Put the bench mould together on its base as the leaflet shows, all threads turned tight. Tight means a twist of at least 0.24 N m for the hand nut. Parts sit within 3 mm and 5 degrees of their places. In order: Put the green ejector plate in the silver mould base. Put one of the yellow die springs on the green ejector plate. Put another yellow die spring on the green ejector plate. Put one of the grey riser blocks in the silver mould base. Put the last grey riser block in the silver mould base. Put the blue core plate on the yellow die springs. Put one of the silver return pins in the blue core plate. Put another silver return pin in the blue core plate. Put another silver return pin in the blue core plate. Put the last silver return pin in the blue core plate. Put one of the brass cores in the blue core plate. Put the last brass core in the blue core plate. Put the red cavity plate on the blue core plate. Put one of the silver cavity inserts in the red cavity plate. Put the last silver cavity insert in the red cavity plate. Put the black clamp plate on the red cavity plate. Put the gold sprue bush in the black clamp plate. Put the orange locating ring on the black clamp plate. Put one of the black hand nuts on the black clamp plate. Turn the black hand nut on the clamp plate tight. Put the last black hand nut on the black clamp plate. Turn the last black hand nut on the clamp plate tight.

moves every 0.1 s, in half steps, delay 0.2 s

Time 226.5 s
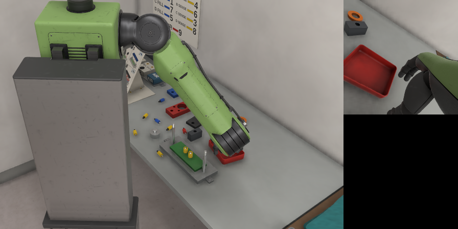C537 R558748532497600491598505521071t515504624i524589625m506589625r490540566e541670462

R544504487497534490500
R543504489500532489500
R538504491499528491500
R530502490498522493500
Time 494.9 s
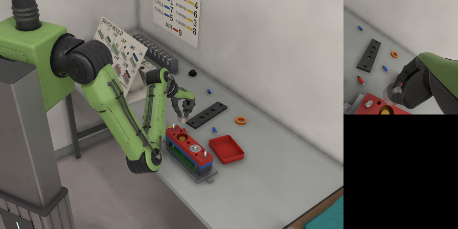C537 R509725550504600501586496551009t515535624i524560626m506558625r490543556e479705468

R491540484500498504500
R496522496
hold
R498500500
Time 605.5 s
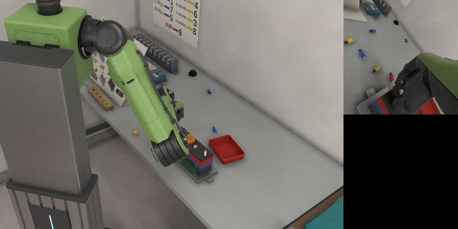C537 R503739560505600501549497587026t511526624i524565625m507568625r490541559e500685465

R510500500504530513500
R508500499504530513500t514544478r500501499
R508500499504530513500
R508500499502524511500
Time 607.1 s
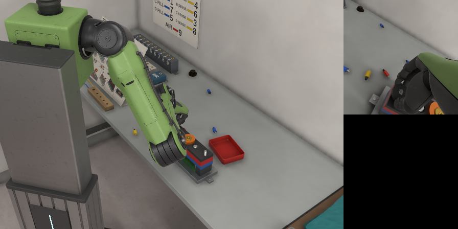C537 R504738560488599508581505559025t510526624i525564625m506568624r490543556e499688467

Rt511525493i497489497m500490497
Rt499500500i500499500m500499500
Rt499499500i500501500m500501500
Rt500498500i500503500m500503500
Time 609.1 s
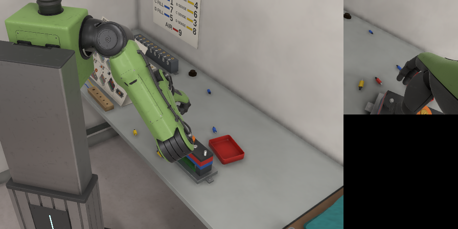C537 R504725560491599510586502551047t515516624i524578625m506578625r490540566e504686470

B500500502
B500500509
B500500519
R498500502 B500500530
B500500539
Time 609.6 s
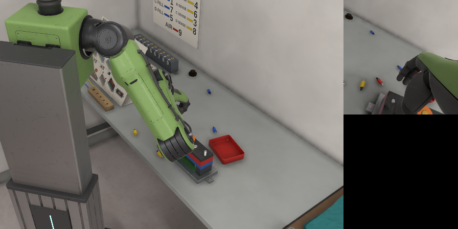C537 R503725562491599510585502553047t515516624i524578625m506578625r490540566e505686473

B501500548
B501500556
R499500502 B501500563
B500500569
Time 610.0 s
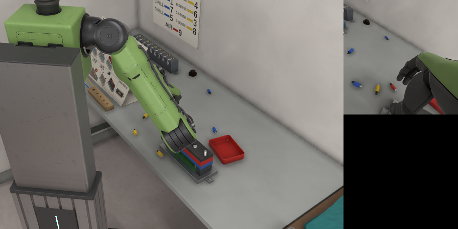C537 R493725575490599508576503564047t515516624i524578625m506578625r490540566e507686486

B500500573
B501500577
R497498501500498500500 B501500579
R499500502 B501500581
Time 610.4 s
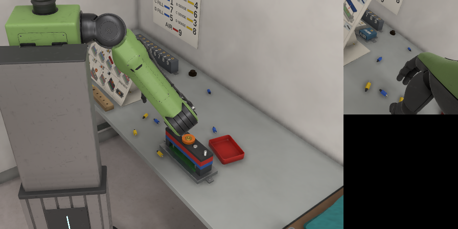C537 R472725592488599505558503581047t515516624i524578625m506578625r490540566e508687507

B501500580
B501500578
B501500575
B501500571
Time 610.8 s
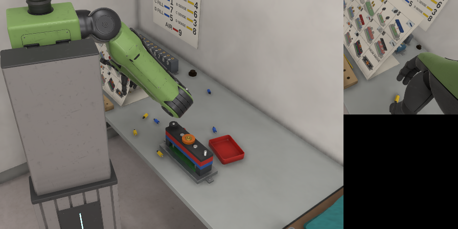C537 R448725604487599502536502593047t515516624i524578625m506578625r490540566e504687530

B500500565
B500500559
B501500552
B501500543
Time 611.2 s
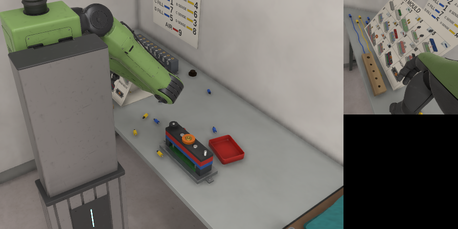C537 R428725609487599500518502598047t515516624i524578625m506578625r490540566e496687547

B500500534
R502500499 B500500524
B500500514
R502498499500502500500 B501500505
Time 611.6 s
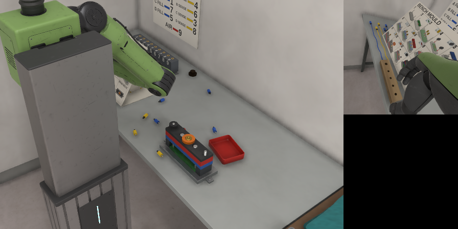C537 R418725609487599499509502600047t515516624i524578625m506578625r490540566e491686556

B507500499
R500500500 B517500496
B527500495
B536500495
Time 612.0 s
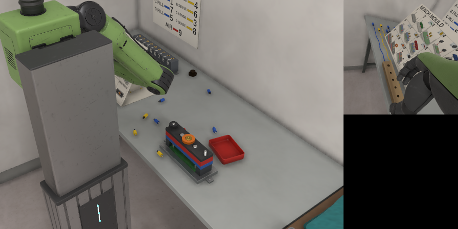C537 R416725611487599499509502600047t515516624i524578625m506578625r490540566e488686559

B545500493
B552500492
B558499490
B563499489
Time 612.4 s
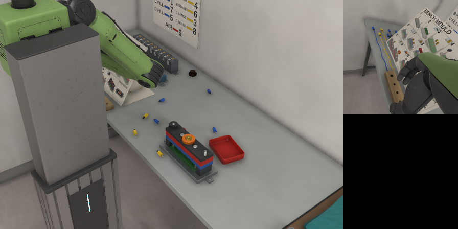C537 R406725626487599499511502599047t515516624i524578625m506578625r490540566e477686572

B567499490
B568499491
B567499490
B565500491
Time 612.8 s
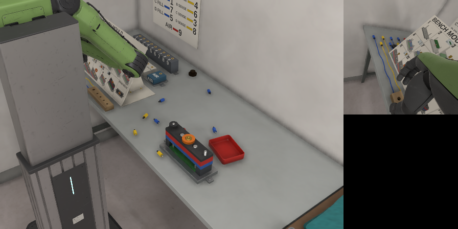C537 R389725651487599499515503599047t515516624i524578625m506578625r490540566e461686591

B561500491
B556499490
B550499491
B542500494
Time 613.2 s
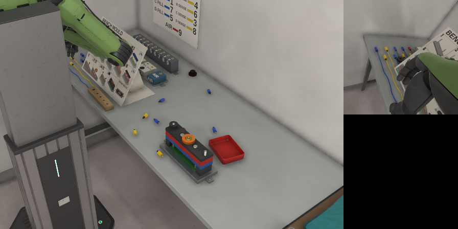C537 R376725671487599500518503598047t515516624i524578625m506578625r490540566e445686610

B534500496
B524500496
B513500497
hold
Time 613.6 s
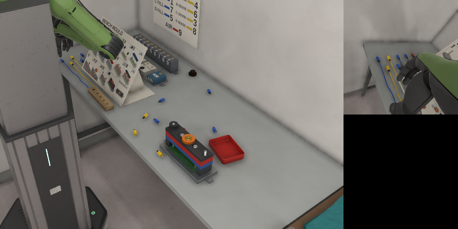C537 R370725681487599500519503598047t515516624i524578625m506578625r490540566e437686621

hold
hold
hold
hold
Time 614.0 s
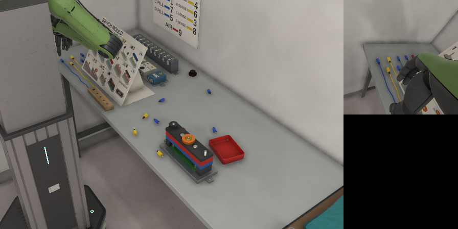C537 R370725681487599500519502598047t515516624i524578625m506578625r490540566e437686622

R506494520501506494500
R514488541504512491500
R520496565503516486500
R529508586504516483500
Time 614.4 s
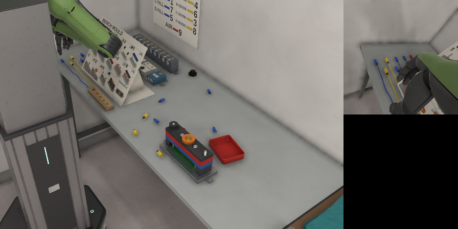C537 R371724686490600502523501597047t515516624i524578625m506578625r490540566e435687625

R532518598503514482500
R535526599501512483500
R535536596498508485500
R534544590496504486500
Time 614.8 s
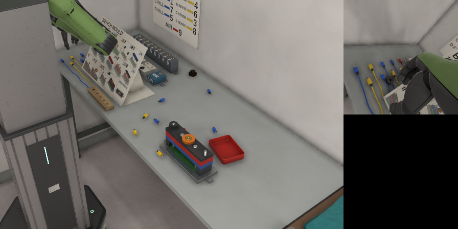C537 R379729709505600503534496594048t515516624i524578625m506578625r490540566e428690637

R534556583496500490500
R531568575496496493500
R525576558495492496500
R519576540496492500500
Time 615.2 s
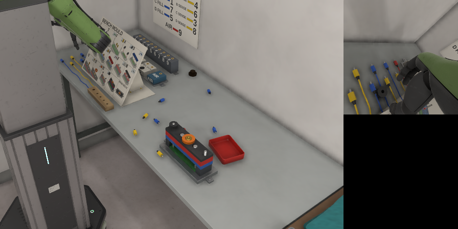C537 R385743726511599498533498594048t515516624i524578625m506578625r490540566e420692644

R511564521497494502500
R507548507499496503500
R504524502
R502508499
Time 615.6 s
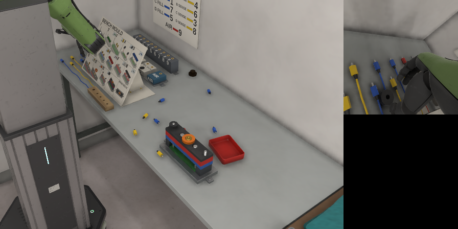C537 R387755730510599496530501596048t515516624i524578625m506578625r490540566e414695646

hold
hold
R501512497500494500500
R500524496500488500500
